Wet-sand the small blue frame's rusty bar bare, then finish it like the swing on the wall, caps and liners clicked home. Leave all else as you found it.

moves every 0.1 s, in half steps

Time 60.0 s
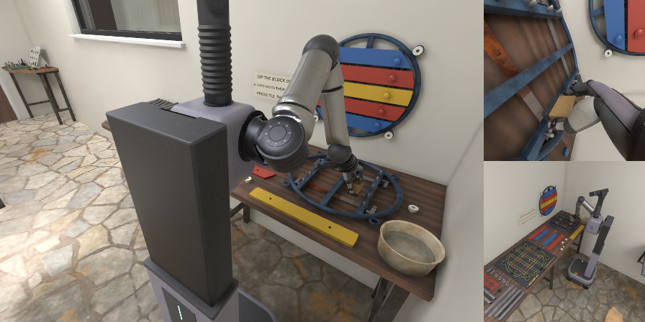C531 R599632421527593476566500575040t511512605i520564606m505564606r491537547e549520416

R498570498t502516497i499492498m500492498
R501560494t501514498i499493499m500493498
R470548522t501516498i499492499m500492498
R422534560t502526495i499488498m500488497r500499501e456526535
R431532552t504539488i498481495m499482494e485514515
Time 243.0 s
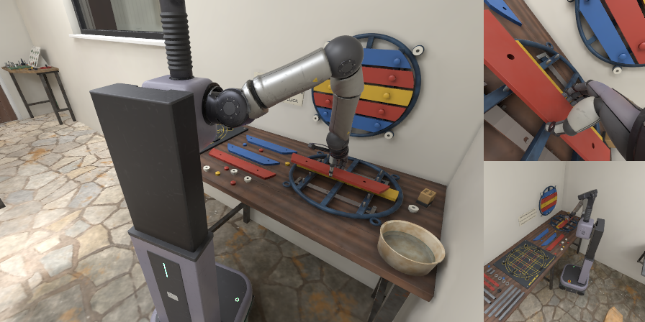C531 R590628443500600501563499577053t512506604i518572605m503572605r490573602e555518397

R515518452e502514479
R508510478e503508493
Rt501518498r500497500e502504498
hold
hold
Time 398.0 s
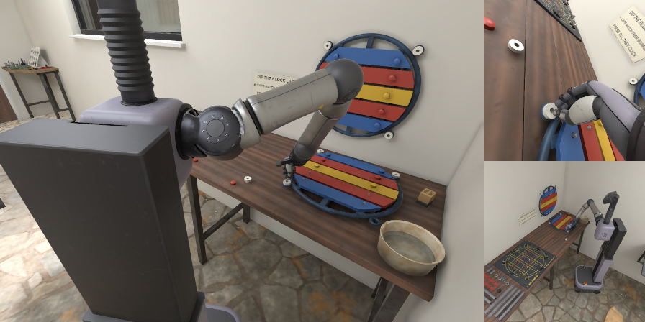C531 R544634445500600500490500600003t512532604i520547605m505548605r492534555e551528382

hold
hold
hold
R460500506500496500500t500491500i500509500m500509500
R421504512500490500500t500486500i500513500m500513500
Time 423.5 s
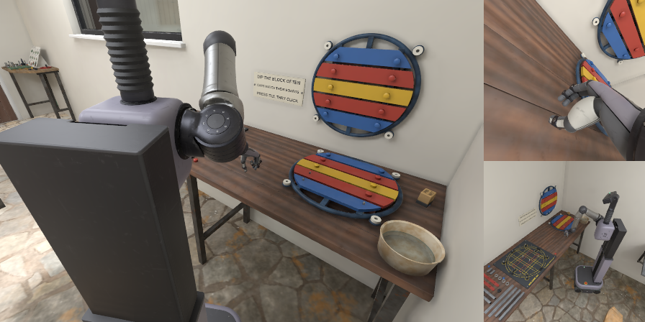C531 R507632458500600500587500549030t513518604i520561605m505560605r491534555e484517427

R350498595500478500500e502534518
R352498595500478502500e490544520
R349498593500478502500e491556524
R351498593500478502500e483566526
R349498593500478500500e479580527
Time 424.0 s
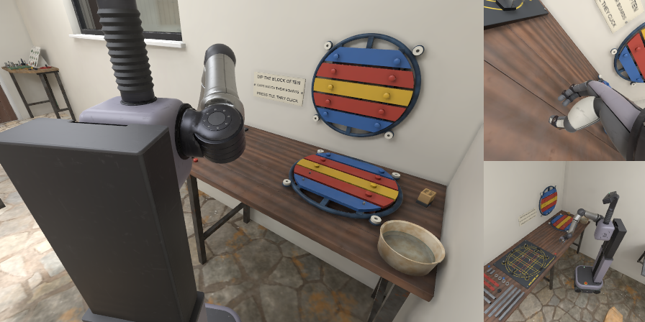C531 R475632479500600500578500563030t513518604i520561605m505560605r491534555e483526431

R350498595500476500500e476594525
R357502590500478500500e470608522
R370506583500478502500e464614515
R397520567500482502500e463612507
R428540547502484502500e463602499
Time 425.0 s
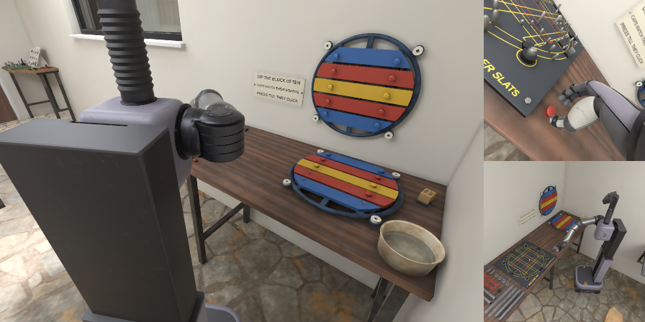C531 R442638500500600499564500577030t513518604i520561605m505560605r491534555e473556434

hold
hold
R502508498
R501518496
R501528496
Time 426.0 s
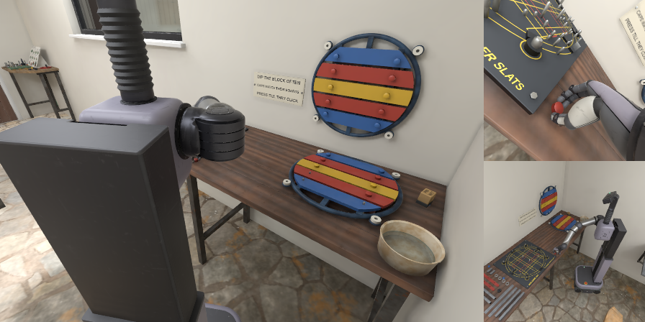C531 R443645499500600500564500577019t513524605i520556605m505555605r491534555e472561433

Ri500496500
Rt500505499i500499500m500499499
Rt501510497i499498499m500497498r500500498
Rt501514495i499496498m500495497
R500496500t501513496i499495498m500495498r500500497
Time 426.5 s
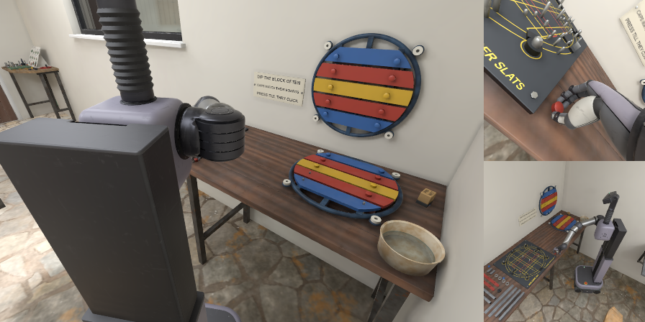C531 R443645499500600500564500577015t513527604i520555605m505553604r491534554e472561433

R502488500i499493498m500494498
R513476495r500500498
R532468487t501507498i499495499m500496499r500500498
R569468476r500500498
R603472463r500500498
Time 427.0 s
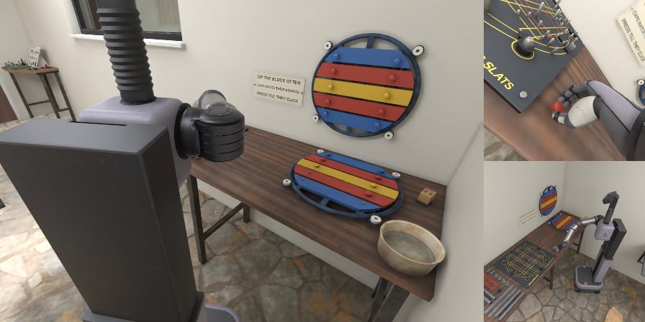C531 R447641498500600500564500577015t513527604i520555605m505553605r491534551e477556435

R633476453r500501498e625424502
R650478446
R658478442t500510497i500494498m500495498r500501498
R659478440t501512496i500493498
R661480439m500494498
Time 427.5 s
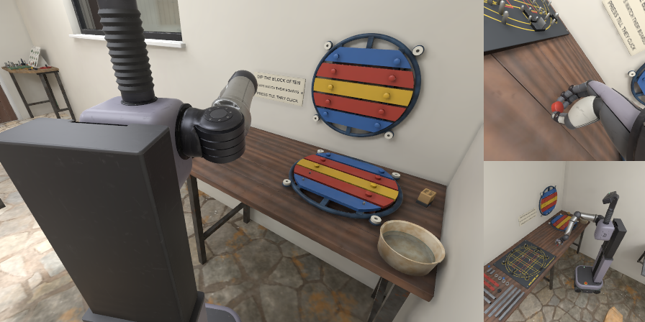C531 R476637489500600500564500577015t513527604i520555605m506553605r491535548e502541433

R661480439r500501499
R661480439
R661480439
R661480439500500500500e612468419
R662480441
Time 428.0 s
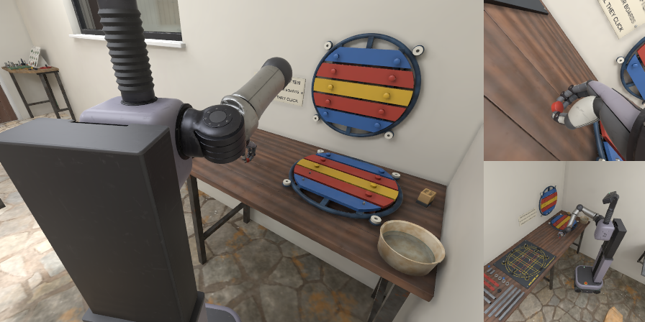C531 R508633477500600500564500577015t513527604i521555605m506553605r491536547e524532421

R662480441
R660480442
R660480442
R660480442e569488397
R660478442
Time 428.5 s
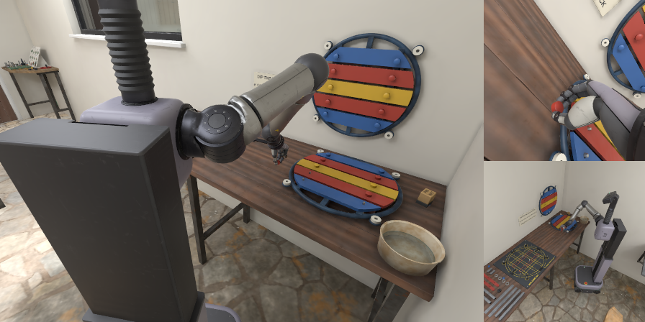C531 R541629466500600500564500577014t513527604i521555605m506553605r491536547e542528402

R658480442
R642482447
R620486456
R580498470
R542510484
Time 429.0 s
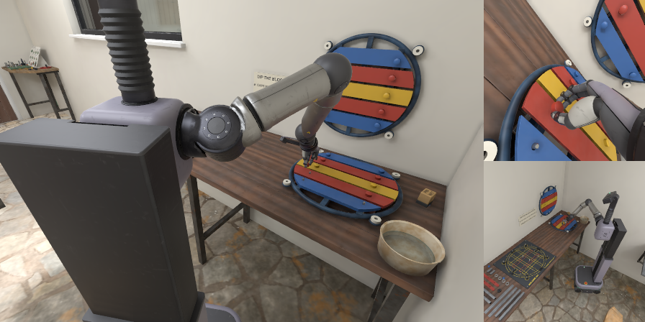C531 R567626457500600500564500577014t513527604i521555605m506553605r491536547e548526389

R515512493
R504508499t502507498i498495499m499496499
hold
hold
Rt501508498m500497499
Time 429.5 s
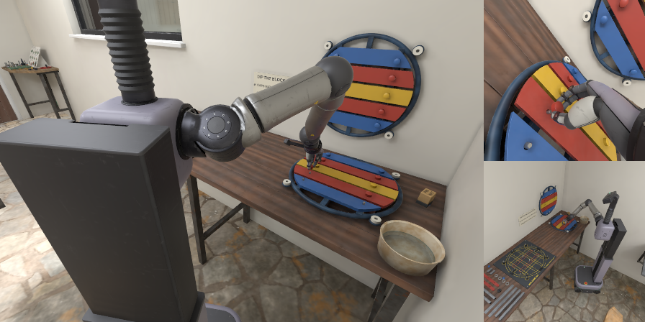C531 R570628456500600500564500577015t514526604i519555605m505552605r491536547e549527389

hold
R498500498
R497510496
R499520494
R501524496
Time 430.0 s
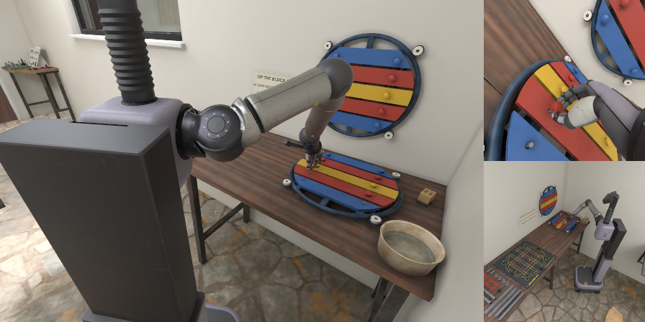C531 R570630456500600500564500577015t514526604i519555605m505552605r491536547e549529389

R502524498e511526494
R500520498t499508498i500495499
R498516498
hold
hold
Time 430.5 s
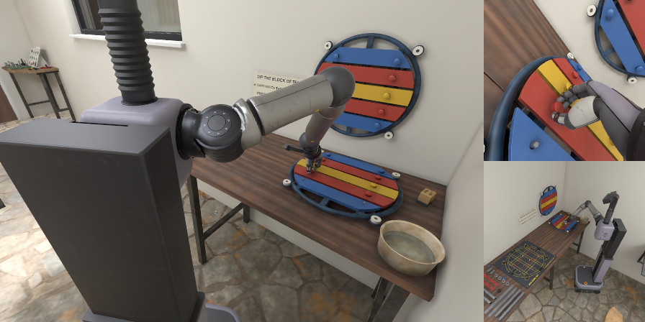C531 R570634455500600500564500577015t512526604i520555605m505553605r491536547e551533389

hold
R498500500
hold
hold
R498500500t501506499i499497499m500498499
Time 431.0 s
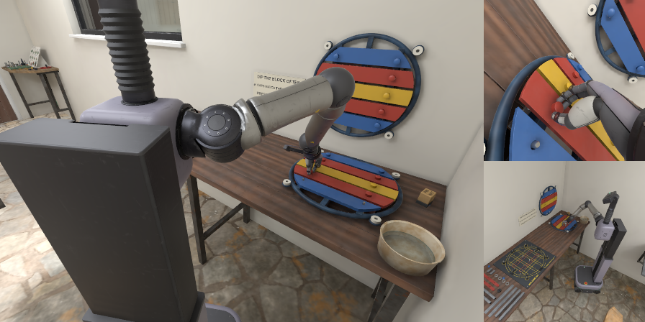C531 R570634455500600500564500577015t512526604i520555605m505553605r491536547e551533389

R498502498t500502500i500499500m500499500
Rt500499500i500501500m500501500
Rt500498500i500502500m500502500
Rt500497500i500504500m500504500
R498496500t500496500i500505500m500504500
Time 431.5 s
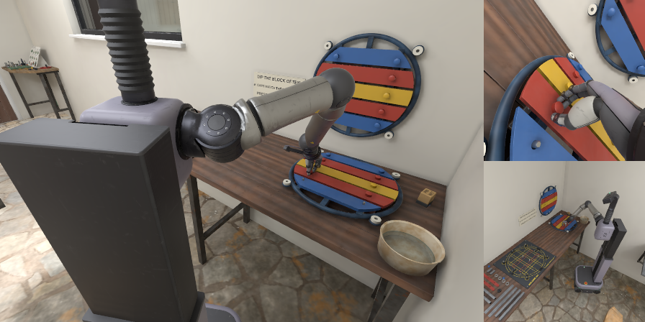C531 R570635455500600500564500577019t512524604i520556605m505554605r491536547e551534389

R498480502t500496500i500503500m500505500r500499504
R498466502t501505500i500496500m500496500r500498509
R498468502t501506500i500495500m500495500r500498508
R498482500i500495500
R498494500t500505500i500495500m500495500
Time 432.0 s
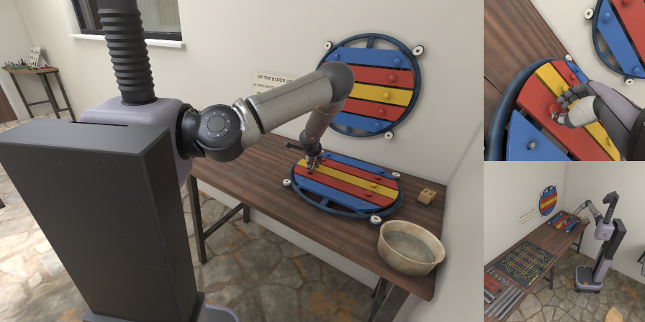C531 R570631456500600500564500577017t513526605i520556605m505554605r492534555e550530389

Rt500504500i500495500m500495500
Rt500504500i500495500m500495500
Rt500504500i500495500m500495500
Rt500505500i500495500m500495500
Rt500505500i500495500m500495500
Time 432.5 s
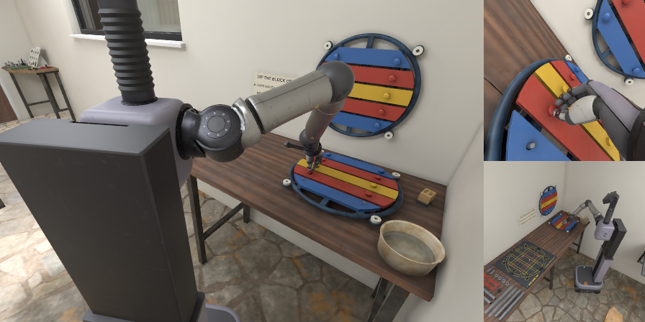C531 R570631456500600500564500577002t513532605i520548605m505546605r491534556e550530389

R498504500t500505500i500494500m500496500
R498512500t500503499i499498499m500498499
R498530500t500508497i499495498m500496498r500500498
R498544498t501513495i498494497m500493497
R500548498t502516494i498493498m499492497r500500497
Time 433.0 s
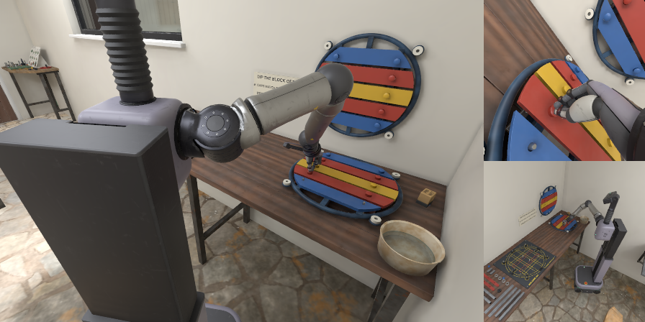C531 R570632456501600501564499577000t512535604i520542605m505541604r491534554e550532390

R502540498
R502510498496500503500r500500498
R504480497r500500498e495472487
R504472497r500500498
Rm501495497r500500498
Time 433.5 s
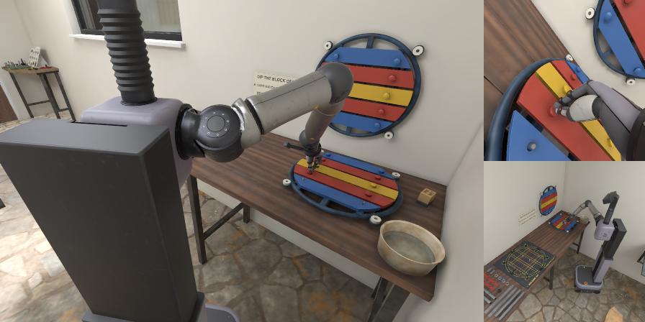C531 R570631456500600500564500577000t512538604i519542605m504540605r492534551e550530389

Rt502512495m501495497r500500498
Rr500501498
Rt501511496i499495498m500496498
Rr500501499
Rt501511496r500501499
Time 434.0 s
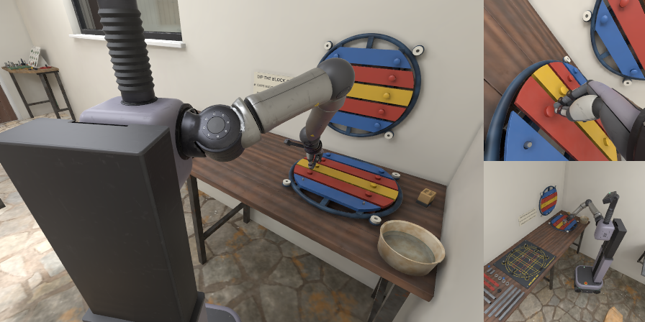C531 R570629456500600500564500577000t513537604i519543605m506541605r491535549e549528388

Rt501509497i499495498m499496498
Rt500506498i500497499m499498499r500501499
Rt500502499i500499499m500500499r500500501
Ri500499500m499500500r500499503
Rm500499500r500499504
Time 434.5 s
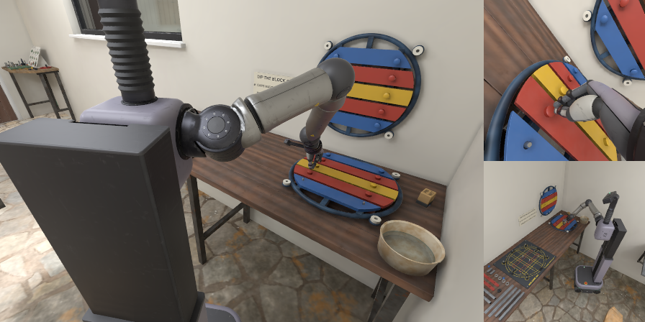C531 R570628456500600500564500577000t513537604i520543606m505542605r491535550e549528388

Rt500504498i499498499m500499499
Rt500503499m500499499
hold
R496496501500498500500t500504499
R482484510500486500500t500498499i500502500m500504500r500500501
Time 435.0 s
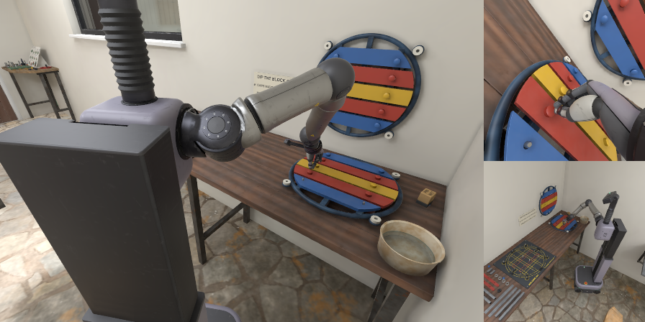C531 R570628456500600500563500577000t513537604i520543605m505542605r491535552e549528388

R464470523500470500500t500488500i501511501m500513501r500499503
R433452544500448500500t500482500i500516500m500518500r500499504
R412440558500432500500t500484501i500514500
R406440561500428500500
R417448553500438500500
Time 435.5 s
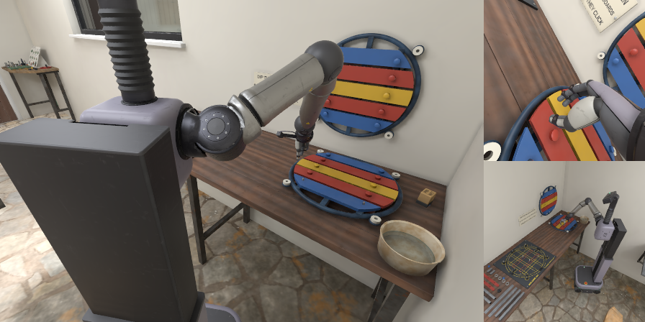C531 R556619465500600500531500595029t513519605i520560606m505560605r491534556e543520393

R443466534500458500500
R469480518
hold
hold
hold
hold
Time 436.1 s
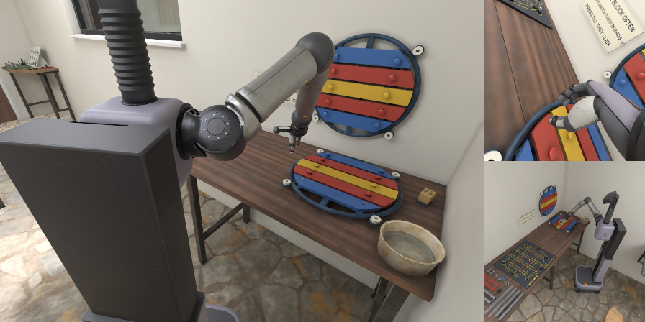C531 R551616469500600500517500598030t513518605i520560606m505561605r491534556e539516397

B501501500
B503503500
B505508500
B508513500
B511518500
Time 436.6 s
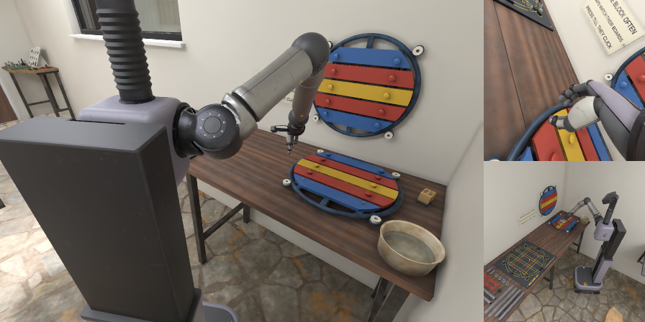C531 R548616471500600500518500598030t513518605i520560606m505561605r491534556e536516400

B513522500
B515526500
B518530500
B521534500
B523538500
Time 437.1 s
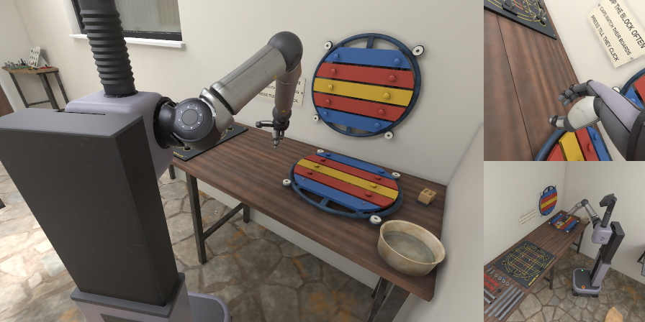C531 R534616483500600500518500598030t513518605i520560606m505561605r491534556e524516411

B525541500
B528544500
B530548500
B531551500
B532554500
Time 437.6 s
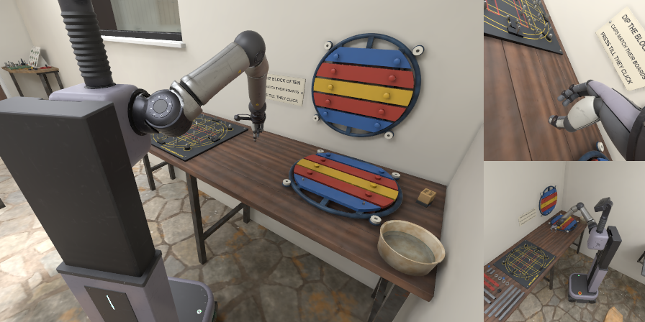C531 R513616503500600500518500598030t513518605i520560606m505561605r491534556e503516429

B534556500
B536559500
B537561500
R498500500 B538562500
B539563500
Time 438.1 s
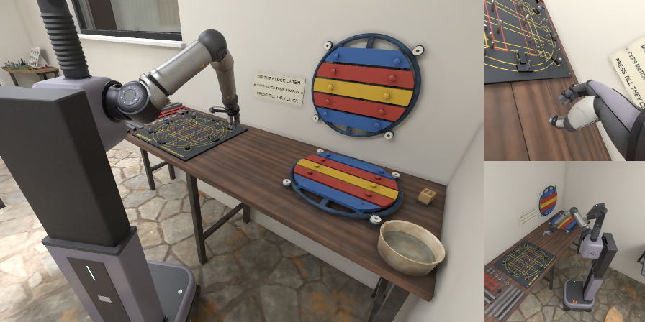C531 R485616527500600500518500598030t513518605i520560606m505561605r491534556e475516453

B539565500
B540566500
B540566500
B540566500
B540566500
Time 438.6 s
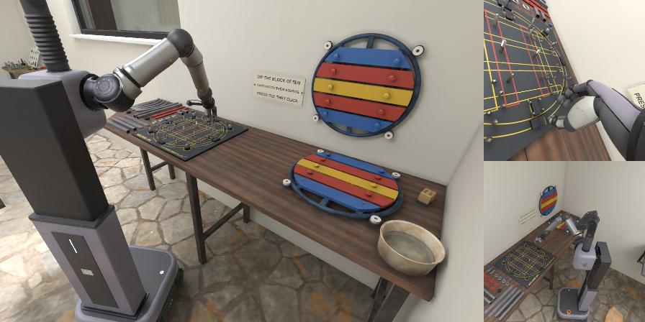C531 R454616554500600500518500598030t513518605i520560606m505561605r491534556e445516480

B540565500
B540565500
B539564500
B538563500
B537560500
